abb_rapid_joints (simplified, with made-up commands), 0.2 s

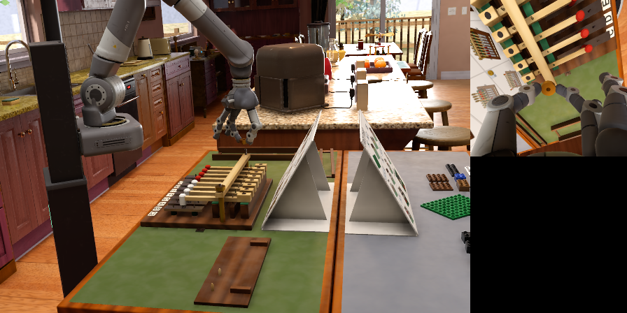R joints 30 20 16 119 -20 50 -140, 498 -119 183, -1 2 -100, -46 89 2, 25, tips 0 -26 176, 30 101 173, 0 23 178, -30 101 173. Torso joints 788. Base. Camera -164 -1785 627, 34 90 -27, 93 -37 -6
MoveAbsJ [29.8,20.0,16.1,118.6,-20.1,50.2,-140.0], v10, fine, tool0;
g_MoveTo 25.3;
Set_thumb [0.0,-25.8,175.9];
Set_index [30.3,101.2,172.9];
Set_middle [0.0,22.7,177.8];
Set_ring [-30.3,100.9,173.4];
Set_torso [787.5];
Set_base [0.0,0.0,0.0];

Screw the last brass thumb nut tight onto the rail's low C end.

MoveAbsJ [28.3,21.6,17.4,118.1,-20.8,49.2,-141.2], v150, fine, tool0;
g_MoveTo 10.4;
Set_thumb [0.0,-21.3,174.8];
Set_index [30.3,101.7,172.9];
Set_middle [0.0,15.6,175.8];
Set_ring [-30.3,101.3,173.3];
